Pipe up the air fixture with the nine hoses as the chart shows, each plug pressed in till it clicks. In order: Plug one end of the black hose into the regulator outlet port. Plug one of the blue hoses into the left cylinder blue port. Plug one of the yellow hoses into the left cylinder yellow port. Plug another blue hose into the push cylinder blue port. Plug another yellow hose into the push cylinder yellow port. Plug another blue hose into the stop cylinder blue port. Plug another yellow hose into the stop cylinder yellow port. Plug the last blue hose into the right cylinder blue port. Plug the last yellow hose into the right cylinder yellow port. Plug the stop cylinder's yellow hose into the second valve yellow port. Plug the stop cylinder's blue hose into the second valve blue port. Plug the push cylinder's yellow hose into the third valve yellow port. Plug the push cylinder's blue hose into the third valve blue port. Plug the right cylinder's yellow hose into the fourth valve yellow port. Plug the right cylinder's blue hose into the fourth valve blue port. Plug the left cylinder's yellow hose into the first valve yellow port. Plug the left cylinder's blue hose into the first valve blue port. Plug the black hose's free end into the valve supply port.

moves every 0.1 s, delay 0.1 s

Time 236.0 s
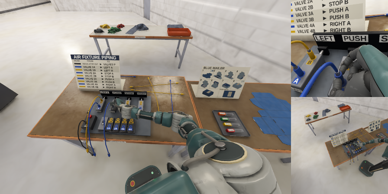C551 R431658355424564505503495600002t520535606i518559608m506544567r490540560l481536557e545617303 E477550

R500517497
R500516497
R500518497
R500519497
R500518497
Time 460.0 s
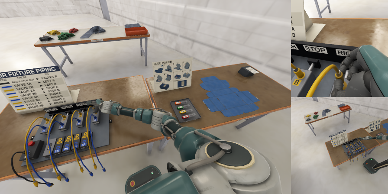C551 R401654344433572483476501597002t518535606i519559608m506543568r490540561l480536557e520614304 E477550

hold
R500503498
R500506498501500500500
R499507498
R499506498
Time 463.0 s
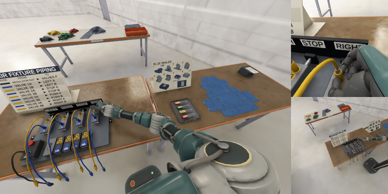C551 R400662345430570485475496597001t523535605i519559606m506543568r490540561l480536557e517617301 E477550

hold
R502512497t498514493i502486493l500499500
R502507497t500501500i500498500l500500501
R502506497t500499500i499500500l500501500
R501505497t500498500i500501500l501501500
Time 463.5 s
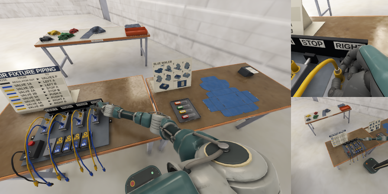C551 R401662345431571485476497597002t523534605i519559607m506543568r490540561l480536557e518617301 E477550

Rt500497501i500502500
R503503498t500497501i500503500
R509501500t497494500i498508501m500500502r500500502l500501501
R516496502t496495500i498509502m500500504
R524482505t496496500i498508502m500500505r500500504
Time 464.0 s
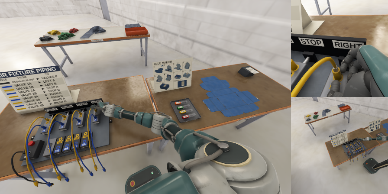C551 R404662345432571484476498597011t522528606i519565606m506543569r490540562l480537558e520617301 E477550

R529467507499501500500t497499500i498503501m500500504r500500502l500501501
R530459508499501499500t498500500i499499500r500500502e534485520
R528457506498501498500i500498500r500500502
R529459505499501496500m500500501l500501501
R533463503500502494500
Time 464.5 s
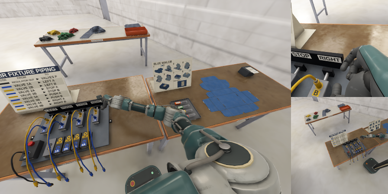C551 R419644348433572485478500598015t518526606i517569608m506543574r490540565l479538559e536612308 E477550

R539468502501504492500
R543472501502505490500e530482510
R544476500503506489500e529481509
R544477501504506489500e528482507
R544478501503506489500e527482506
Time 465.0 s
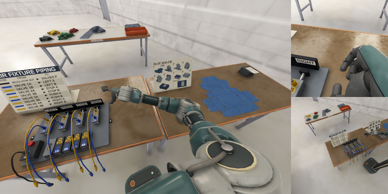C551 R441629351444583494487499599014t518526606i517568608m506543574r490540566l479539560e551604313 E477550

R545477501503506489500
R545477500503506489500
R545477500503506488500
R545477501503506488500
R544477501503506489500
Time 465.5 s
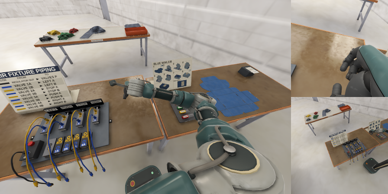C551 R466617352462592504498494600014t518526606i517568608m506543574r490540566l479539560e565595315 E477550

R544477500504506489500e526478499
R545477500504506489500e525476498
R545478501503506488500e526478496
R544478501503506488500e524478495
R544477500503506489500
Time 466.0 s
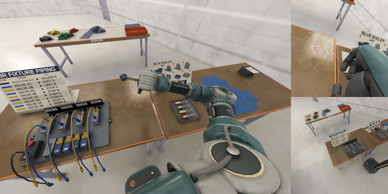C551 R492606354482597514507487599014t518526606i517568608m506543574r490540566l479539560e578583314 E477550

R544477500503506489500
R545477500503506489500
R544478500503506489500
R544478500503506489500
R541479500503506490500
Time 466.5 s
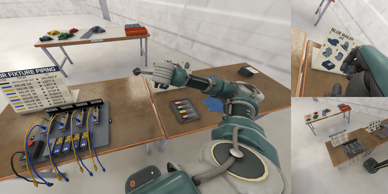C551 R517594355503598521514479597014t518526606i517568608m506543574r490540566l479539560e591572309 E477550

R525486500502504493500
hold
hold
R498500499
hold
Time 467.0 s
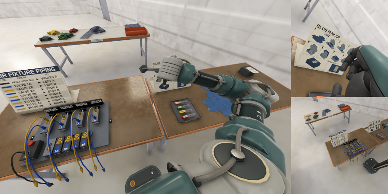C551 R526589356512597523517475595014t518526606i517568608m506543574r490540566l479539560e596568306 E477550

hold
B499501500
B498505499
B496511497
B493517495
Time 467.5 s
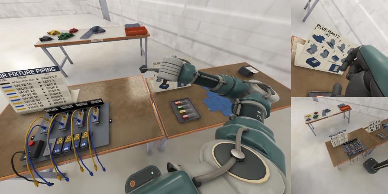C551 R526590356512597523517475595014t517526606i517568608m506543574r490540566l479539560e595568306 E477550

B490523494
B488528493
B486533492
B485538490
B483542489
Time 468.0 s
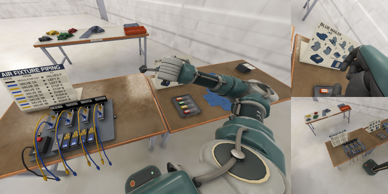C551 R526589356512597523517475595014t517526606i517568608m506543574r490540566l479539560e596568308 E477550

B481546488
B479551487
B478555486
B476558485
B475560485
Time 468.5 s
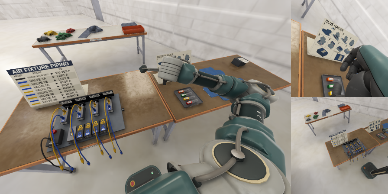C551 R526589356512597523517475595014t518526606i517568608m506543574r490540566l479539560e597568309 E477550

B474563484
B474565483
B473567483
B473568483
B472569483
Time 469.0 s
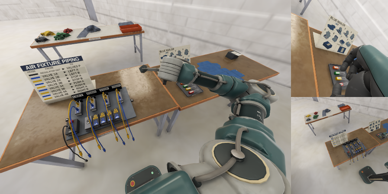C551 R526589356512597523517475595014t518526606i517568608m506543574r490540566l479539560e597568309 E477550

B472569482
B472568482
B473567482
B474566483
B474564484
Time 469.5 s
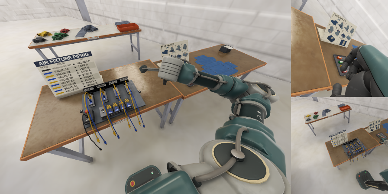C551 R526589356512597523517475595014t517526606i517568608m506543574r490540566l479539560e598568310 E477550

B475562485
B476559485
B477556485
B478553486
B480549488
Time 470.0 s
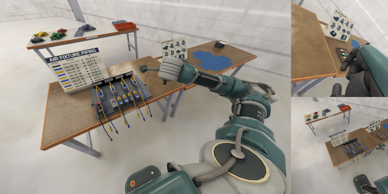C551 R526589356512597523517475595014t517526606i517568608m506543574r490540566l479539560e598568309 E477550

B482544489
B484540490
B486535491
B487530492
B489524493
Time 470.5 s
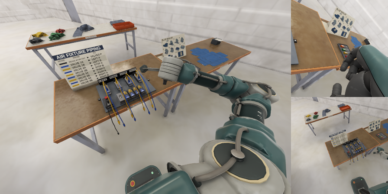C551 R526589357512597523517475595014t518526606i517568608m506543574r490540566l479539560e597568308 E477550

B492519495
B495514497
B497508498
hold
hold
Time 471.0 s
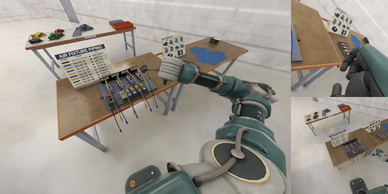C551 R526589357512597523517475595014t518526606i517568608m506543574r490540566l479539560e597568306 E477550

R497520499499506504500
R492540499498511508500
R489549499497513509500
R490548500497514509500
R491548499497514509500
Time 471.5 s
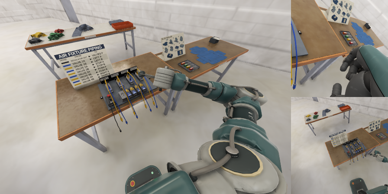C551 R523606356504598518534482592014t518526606i517568608m506543574r490540566l479539560e593574306 E477550

R492548499497514509500e492520499
R492548500497514510500
R492548500497514510500
R491548500497513509500
R492548500497513509500
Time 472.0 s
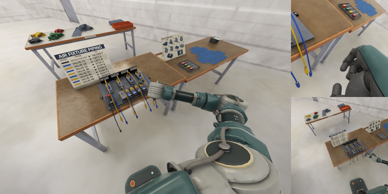C551 R518632357491599512559496580014t517526606i517568608m506543574r490540566l479539560e588586306 E477550

R493548500498512508500e490520495
R493548500498510507500e490518495
R494548501499508505500
R496548501499505503500
R496548503
